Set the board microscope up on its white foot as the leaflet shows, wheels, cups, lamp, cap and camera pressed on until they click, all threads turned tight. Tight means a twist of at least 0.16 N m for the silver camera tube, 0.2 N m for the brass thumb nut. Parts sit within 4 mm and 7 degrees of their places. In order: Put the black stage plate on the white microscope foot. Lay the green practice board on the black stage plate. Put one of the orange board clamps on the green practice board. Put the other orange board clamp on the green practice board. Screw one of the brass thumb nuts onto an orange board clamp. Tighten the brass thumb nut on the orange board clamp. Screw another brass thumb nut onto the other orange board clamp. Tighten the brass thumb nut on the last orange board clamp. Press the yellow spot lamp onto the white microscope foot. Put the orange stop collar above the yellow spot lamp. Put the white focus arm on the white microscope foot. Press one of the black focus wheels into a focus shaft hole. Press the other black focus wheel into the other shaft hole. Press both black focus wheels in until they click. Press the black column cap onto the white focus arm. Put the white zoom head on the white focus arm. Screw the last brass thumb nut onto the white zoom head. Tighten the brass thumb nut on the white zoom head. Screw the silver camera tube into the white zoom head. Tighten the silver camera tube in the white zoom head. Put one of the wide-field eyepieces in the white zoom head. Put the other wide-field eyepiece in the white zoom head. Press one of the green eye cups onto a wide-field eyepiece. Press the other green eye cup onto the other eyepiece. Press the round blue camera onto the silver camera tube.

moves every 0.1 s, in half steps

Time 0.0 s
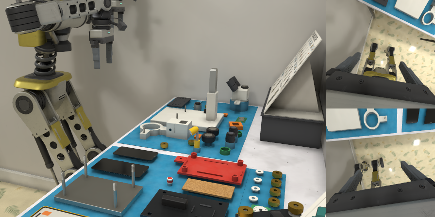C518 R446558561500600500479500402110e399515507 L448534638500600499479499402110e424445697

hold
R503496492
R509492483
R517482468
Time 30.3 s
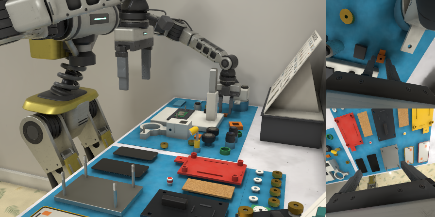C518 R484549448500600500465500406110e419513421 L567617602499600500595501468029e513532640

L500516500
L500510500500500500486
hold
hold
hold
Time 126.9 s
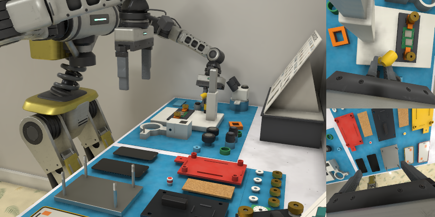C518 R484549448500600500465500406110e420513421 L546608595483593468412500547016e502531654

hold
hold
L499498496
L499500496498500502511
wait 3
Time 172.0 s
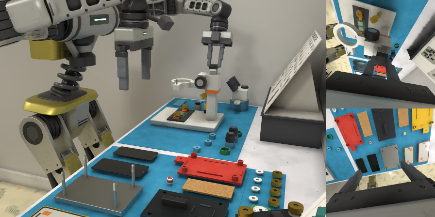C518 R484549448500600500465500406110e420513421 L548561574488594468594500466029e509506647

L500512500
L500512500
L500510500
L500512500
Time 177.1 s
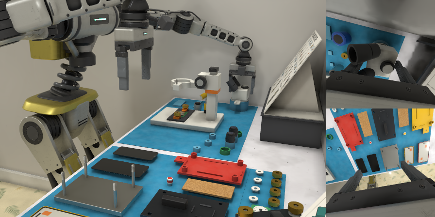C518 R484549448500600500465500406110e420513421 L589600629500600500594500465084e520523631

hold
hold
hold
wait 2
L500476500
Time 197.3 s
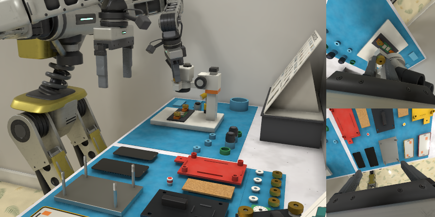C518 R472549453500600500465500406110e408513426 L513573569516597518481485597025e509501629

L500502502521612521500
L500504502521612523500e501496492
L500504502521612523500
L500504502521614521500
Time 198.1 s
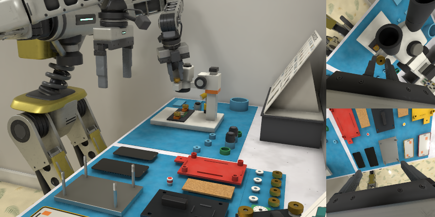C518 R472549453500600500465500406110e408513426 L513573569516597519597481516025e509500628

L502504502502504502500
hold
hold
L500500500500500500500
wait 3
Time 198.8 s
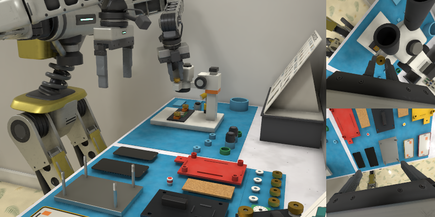C518 R472549453500600500465500406110e408513426 L513573569515597519597482515025e509500628

L500500500500500500510
L500500500500500500507
hold
hold
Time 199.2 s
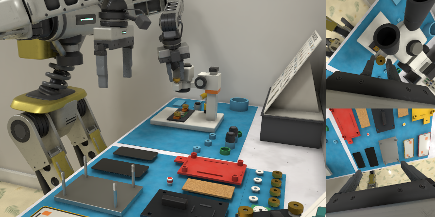C518 R472549453500600500465500406110e408513426 L513573569515597519597482515032e509500628

L500500500500496498500
L502502500493460491500
L502504502487414482500
L500504502481388477500e500502502
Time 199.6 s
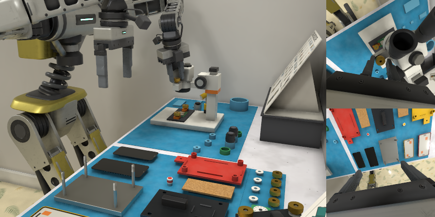C518 R472549453500600500465500406110e408513426 L513573569515597519582477553032e510501628

L500502500481382477500
L500500500481382477500
L500500500481380477500e500500500
L500500502482380475500
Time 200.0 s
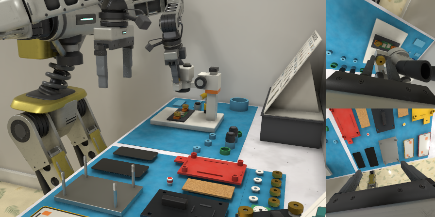C518 R472549453500600500465500406110e408513426 L513573569515597519507480598032e510501628

L500498500482382475500
L500500500481382477500e500500500
L500500502481380477500
L500500502481380477500
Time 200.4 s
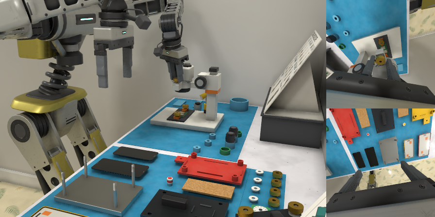C518 R472549453500600500465500406110e408513426 L513573570515597519428498569032e510501628

L498500500481382477500e500500500
L500500500481382477500
L500500500481382477500
L500500500481382477500
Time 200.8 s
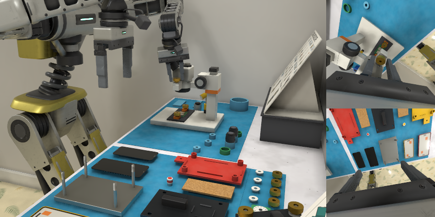C518 R472549453500600500465500406110e408513426 L513573570515597519402517489032e510502629

L500500500481380477500e499498494
L500500498482380475500
L500500498482382475500
L498500500481382477500
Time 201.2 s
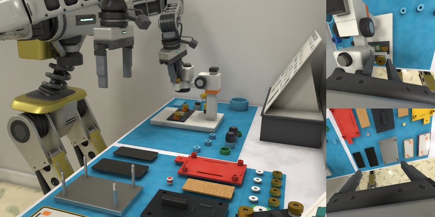C518 R472549453500600500465500407110e408514426 L513573569516597519449525417032e510502628

L500500500481382477500e500498498
L500500500481382477500
L500500500481380477500
L500502500481380477500
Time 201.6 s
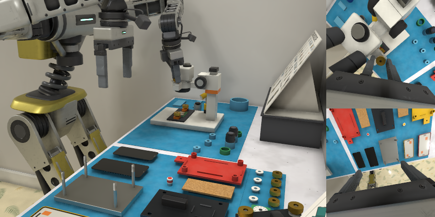C518 R472549453500600500465500406110e408514426 L513573569515597519535513407032e510503628

L500500500481384477487e500500500
L500500500486420484500
hold
L500500500500494498500
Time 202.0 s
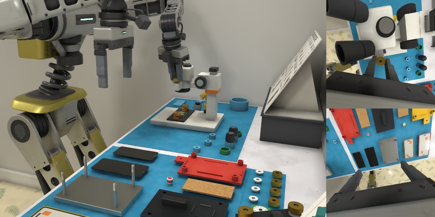C518 R472549453500600500465500406110e408513426 L513573569515597519573502432025e510503629

L500500500502502500500
L500500500507538507500
L500500500514586516500
L500500502519612523500e500498502
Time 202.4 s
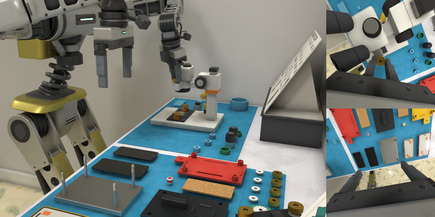C518 R472549453500600500465500406110e408513426 L513573569517597518541510409025e510503629

L500502502520618525500
L498502502522618526500e501496496
L498502502524618526500
L498504502525618524500e502492488
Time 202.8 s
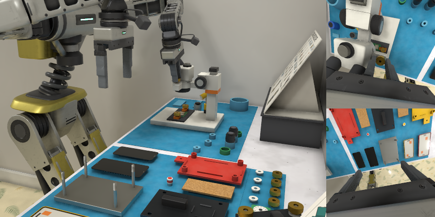C518 R472549453500600500465500406110e408513426 L513573569516597517466522409026e510503629

L497504504523620524500
L499504504523620524500
L499504504523618524500
L499504504521618523500e501496496
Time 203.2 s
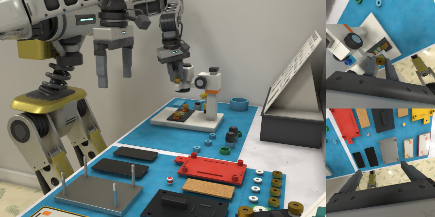C518 R472549453500600500465500407110e408514426 L513573569515597518406520471025e510502629

L499504504521620523500
L501504504521620523500
L502504502521618523500e501496496
L502504502521618523500
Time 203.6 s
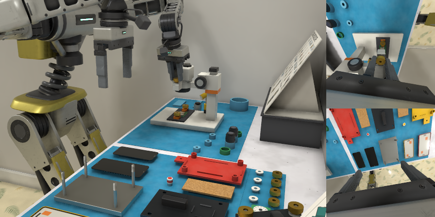C518 R472549453500600500465500406110e408513426 L513573569515597519423500564025e510501628

L502504502521618523500
L502502502520618525500
L502502502520620525500e500498500
L502502502521620523500
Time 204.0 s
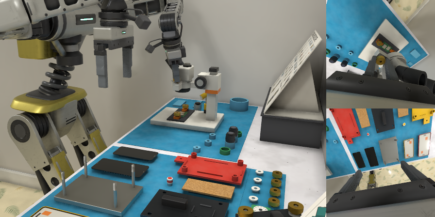C518 R472549453500600500465500406110e408513426 L513573569515597517501482598025e509501629

L502504502523618524500
L502504502523618524500e501496492
L502504502523620524500
L502504502521620521500
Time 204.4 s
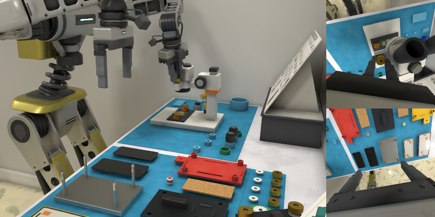C518 R472549453500600500465500406110e408514426 L513573569515597518578477559025e509501629

L502504502521616521500e501496492
L502504502514580514500
L502504502507534507500
hold
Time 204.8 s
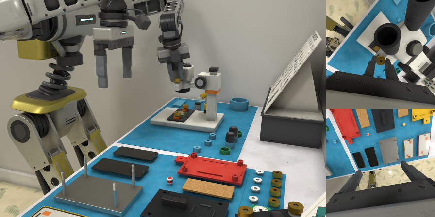C518 R472549453500600500465500406110e408514426 L513573569515597519597482515025e509500628

L502506500500500500500
hold
L500500500500500500500
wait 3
L500500500500500500510
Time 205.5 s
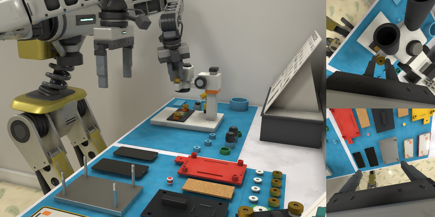C518 R472549453500600500465500406110e408514426 L513573569515597519597482515025e509500628

L500500500500500500507
hold
hold
hold
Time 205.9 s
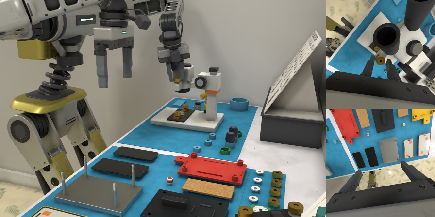C518 R472549453500600500465500406110e408514426 L513573569515597519597482515032e509500628

L502502500495468493500
L502504500489422482500
L500504500483392477500
L500502500481384477500e500498500
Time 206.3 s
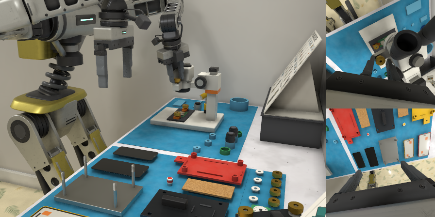C518 R472549453500600500465500406110e408514426 L513573569515597519578476558032e510501628

L500500502481382477500
L500500500481380477500
L500502500481380477500e500502500
L500500502482380475500
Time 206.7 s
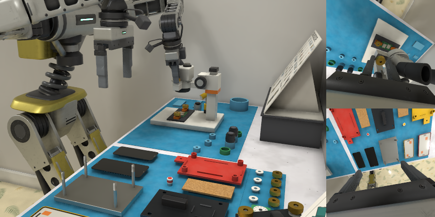C518 R472549453500600500465500406110e408514426 L513574569515597519512479597032e510501628

L500498500482382475500
L500500500481382477500e500500500
L500500502481382477500
L500500500481382477500
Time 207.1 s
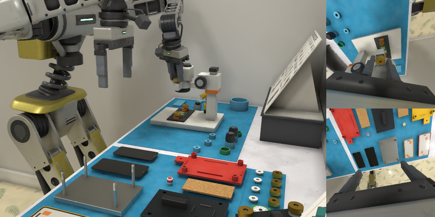C518 R472549453500600500465500406110e408514426 L513574570515597519424499565032e509501628

L498500500481380477500e500500498
L500500500481380477500
L500500500482382475500
L500500500481382477500
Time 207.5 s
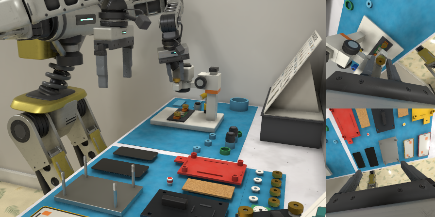C518 R472549453500600500465500406110e408513426 L513573570515597519402517494032e510502629

L500500500481382477500e500502500
L500502500481380477500
L500500498481380477500e500498498
L500500500481382477500
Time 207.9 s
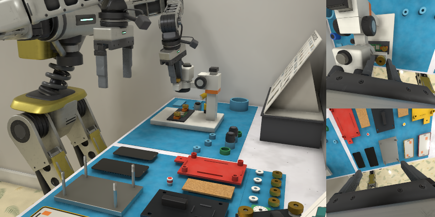C518 R472549453500600500465500406110e408514426 L513574570515597519446524420032e510502629

L500500500482382475500
L498502500481382477500e500500498
L500500498481382477500
L502498498481382477487
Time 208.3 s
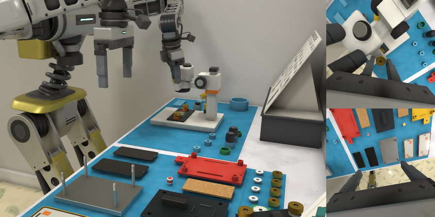C518 R472549453500600500465500406110e408513426 L513574569515597519540512409032e510502628

L500500500487410482500
L500500500493458491500
L500502500498490498500
hold
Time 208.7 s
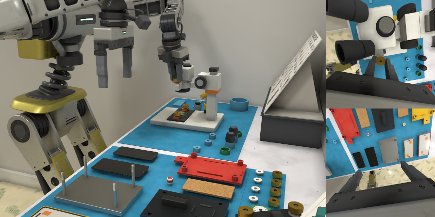C518 R472549453500600500465500406110e408513426 L513573569515597519573502432024e510503629

L500502502505530507500e498492498
L500502502512576516500
L500500502519608523500
L500500502522618526500
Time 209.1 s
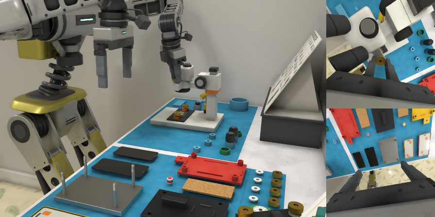C518 R472549453500600500465500407110e408514426 L513573569516597518535511407025e510503629

L500502502523618524500e501496494
L500502502523618524500
L500502502523620524500
L500504502523620524500e501494492
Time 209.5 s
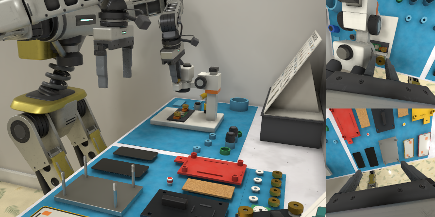C518 R472549453500600500465500406110e408514426 L513573569515597518450523417026e509503629

L500504502523618524500
L499504504523618524500
L499504504521620523500
L500504502519620523500e500496498
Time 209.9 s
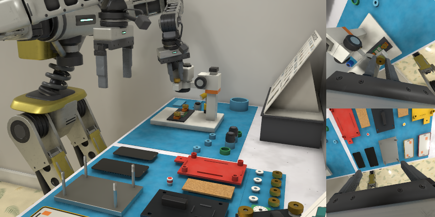C518 R472549453500600500465500406110e408514426 L513573569515597519402517489025e510502629

L502504502519618523500
L502504502521618523500
L500504502521618523500
L500504502521620523500e500496498
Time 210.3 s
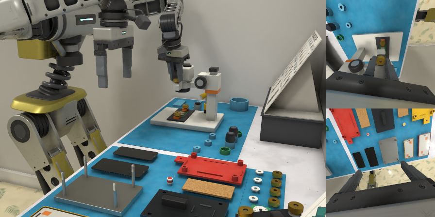C518 R472549453500600500465500406110e408514426 L513573569516597519421501561025e510502628

L500502502520620525500
L502502502522618526500
L502502502522618526500e501496494
L502502502523618524500
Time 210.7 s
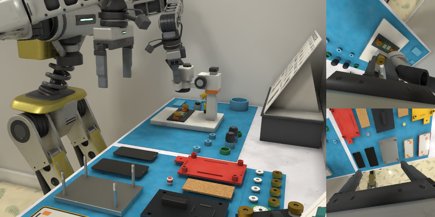C518 R472549453500600500465500406110e408514426 L513573569515597518507481598025e509501629

L500502502523620524500
L500504502523620524500e503498496
L500504502521618523500
L500504502521618521500
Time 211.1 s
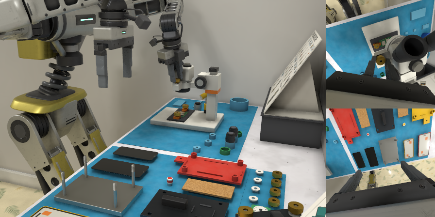C518 R472549453500600500465500406110e408514426 L513573569515597518581477554025e509501628

L500504502516590517500e501496496
L502504502509542509500
hold
L502504502500500500500
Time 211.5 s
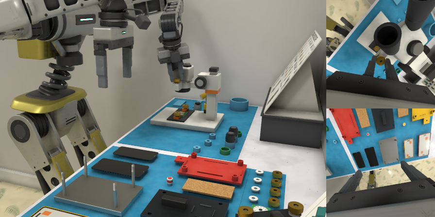C518 R472549453500600500465500406110e408513426 L513573569515597519597482515025e509500628

hold
L500500500500500500500
hold
hold
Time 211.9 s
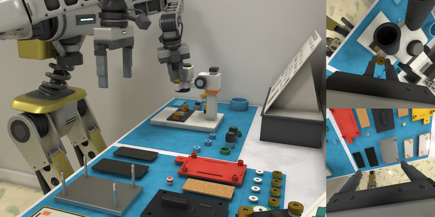C518 R472549453500600500465500406110e408514426 L513573569514597519597483515025e509500628

hold
hold
L500500500500500500510
L500500500500500500507
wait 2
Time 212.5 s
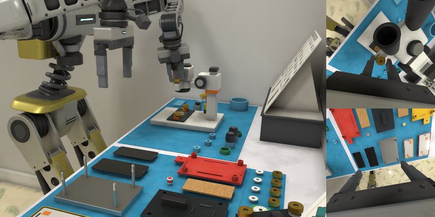C518 R472549453500600500465500406110e408513426 L513573569514597519597483515032e509500628

L502502500497478493500
L502502502490432484500
L500504502485396480500
L500502500481384477500e500500498
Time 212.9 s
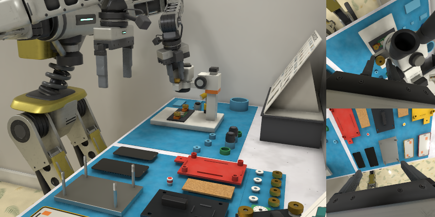C518 R472549453500600500465500406110e408513426 L513574569515597519586477546032e510501628

L500500500482382475500
L500498500482382475500
L500500500481380477500e500500500
L500500500481380477500
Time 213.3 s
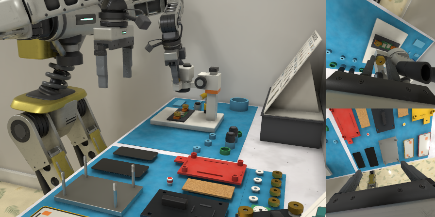C518 R472549453500600500465500406110e408513426 L513574570515597519505480598032e510501628

L500500500481382477500
L500500500481382477500e500502500
L500500500482380475500
L500500500482380475500
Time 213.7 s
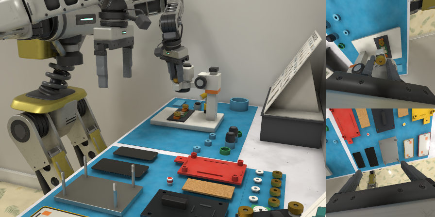C518 R472549453500600500465500406110e408513426 L513574569515597519426498568032e510501628

L498500500481382477500e500500500
L500500502481382477500
L500500500481382477500
L500502500481382477500e500502500
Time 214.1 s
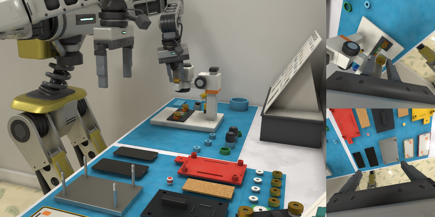C518 R472549453500600500465500406110e408513426 L513574569515597519402518487032e510502629

L500502500481382477500
L500500500481380477500
L500500500481380477500e500500500
L500500500482382475500
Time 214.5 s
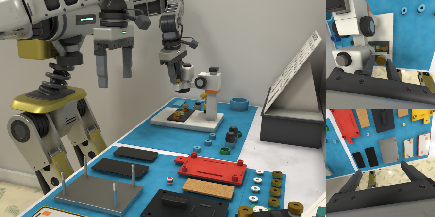C518 R472549453500600500465500406110e408513426 L513574570515597519442524422032e510503629

L500498498482382475500
L498500500481382477500e500502500
L500500500481380477500
L500500500481382477500
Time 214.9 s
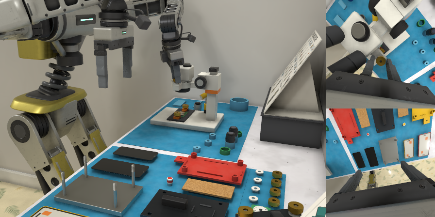C518 R472549453500600500465500406110e408514426 L513574569515597519537513408032e510503628

L500500500485404481487
L500500500492448489500
hold
hold
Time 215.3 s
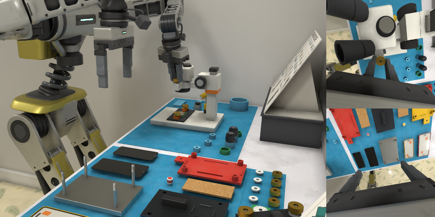C518 R472549453500600500465500406110e408514426 L513574569515597519574502432025e510504629

L500500500503522505500e500494500
L500500500510568514500
L500500502517604521500
L500502502522616526500e501494496
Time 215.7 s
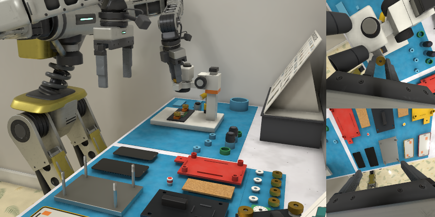C518 R472549453500600500465500406110e408513426 L513574569517597517539510408025e510504629

L500502502524618526500
L500502502523618524500
L500504502523618524500e501494492
L500504502523618524500
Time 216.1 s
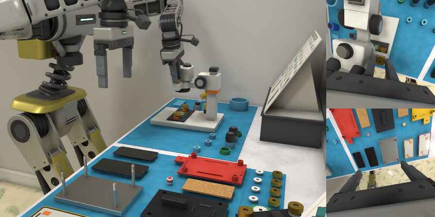C518 R472549453500600500465500406110e408514426 L513573569516597517464522409026e509502629

L499504504523620524500
L499504504523620522500
L499504504521618521500e501496494
L500504502521618523500
